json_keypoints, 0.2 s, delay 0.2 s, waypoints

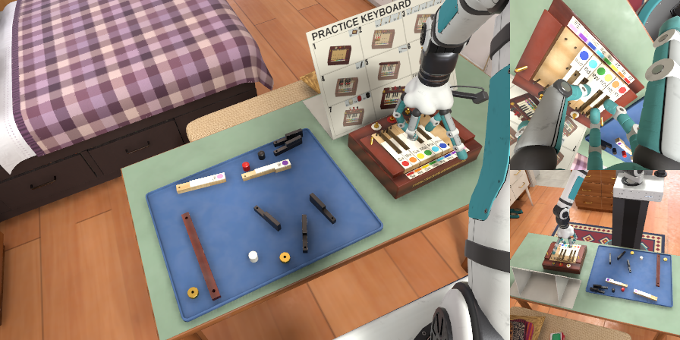R 544 -322 132, 0 -1 -100, 15 99 -1, 32, tips 0 -24 147, 113 -36 129, 13 18 147, -14 20 147, -112 -37 129. Base. Camera 46 195 826, 63 -14 -77, -36 -92 -13
{"arm": {"points": [543.5, -321.3, 252.3, 539.9, -347.6, 132.5, 547.7, -296.4, 132.2], "thumb": [0.0, -24.0, 146.7], "index": [113.0, -36.4, 129.1], "middle": [13.4, 18.5, 146.7], "ring": [-14.5, 20.2, 146.7], "little": [-112.3, -36.8, 129.3]}, "base": [0.0, 0.0, 0.000]}

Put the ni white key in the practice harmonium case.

{"arm": {"points": [588.0, -221.9, 245.8, 574.6, -241.7, 125.9, 601.1, -202.4, 125.8], "thumb": [0.0, -22.0, 146.7], "index": [113.0, -37.4, 129.1], "middle": [12.4, 17.4, 146.7], "ring": [-13.0, 18.6, 146.8], "little": [-113.3, -36.8, 129.3]}, "base": [0.4, -0.2, 0.000]}
